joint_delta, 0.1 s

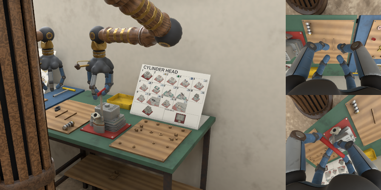R joints 0 58 -100 96 57 -84 70, 418 213 222, -1 0 -100, 86 51 0, 103, tips 0 -61 178, 15 0 178, 0 61 178, -13 0 178. L joints -49 -49 60 121 41 -91 -24, 313 530 190, 0 0 -100, -91 42 0, 42, tips 0 31 179, 31 0 179, 0 -30 179, -31 0 179. Torso joints 662. Base. Camera -438 -1083 807, 61 70 -36, 75 -66 0

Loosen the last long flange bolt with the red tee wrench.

R509458536502461464732485t501529491i464500472m502459486r531500476 L500500500500500500500501t500500500i500499500 B500500500
